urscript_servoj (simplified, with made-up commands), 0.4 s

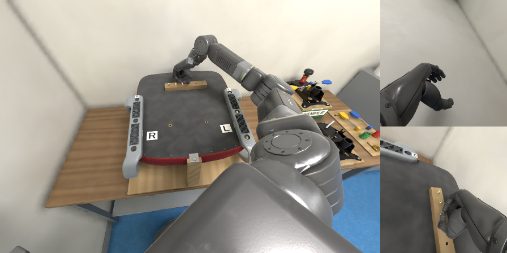R joints 52 61 -37 74 79 -67 -18, 544 -463 274, 0 0 -100, 94 33 0, 0, tips 18 34 106, 19 56 108, 7 44 68, -10 40 61, -21 40 55. L joints -15 27 -1 131 -61 -23 96, 446 277 352, 95 -8 -29, -30 -23 -93, 60, tips 15 -9 124, 21 -84 125, 4 -84 125, -13 -85 121, -28 -87 109. Torso joints 362. Base. Head -43 50. Camera 49 -54 709, 47 -44 -77, -68 -73 0
right: servoj([0.9121, 1.0686, -0.6403, 1.2972, 1.3762, -1.1731, -0.3145])
right: rq_move(255)
right: set_thumb([0.018, 0.034, 0.106])
right: set_index([0.019, 0.056, 0.108])
right: set_middle([0.007, 0.044, 0.068])
right: set_ring([-0.010, 0.040, 0.061])
right: set_little([-0.021, 0.040, 0.055])
left: servoj([-0.2587, 0.4664, -0.0189, 2.2870, -1.0715, -0.3934, 1.6681])
left: rq_move(95)
left: set_thumb([0.015, -0.009, 0.124])
left: set_index([0.021, -0.084, 0.125])
left: set_middle([0.004, -0.084, 0.125])
left: set_ring([-0.013, -0.085, 0.121])
left: set_little([-0.028, -0.087, 0.109])
set_torso([0.362])
set_base([0.000, 0.000, 0.0000])
set_head([-0.7488, 0.8730])

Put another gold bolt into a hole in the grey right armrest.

right: servoj([0.9656, 1.0661, -0.6361, 1.3100, 1.3664, -1.2318, -0.2889])
right: set_thumb([0.018, 0.039, 0.104])
right: set_index([0.019, 0.052, 0.107])
right: set_middle([0.007, 0.044, 0.065])
right: set_ring([-0.010, 0.041, 0.058])
right: set_little([-0.021, 0.041, 0.052])
left: rq_move(96)
left: set_thumb([0.016, -0.010, 0.124])
left: set_middle([0.004, -0.085, 0.125])
set_base([0.000, 0.000, -0.0003])
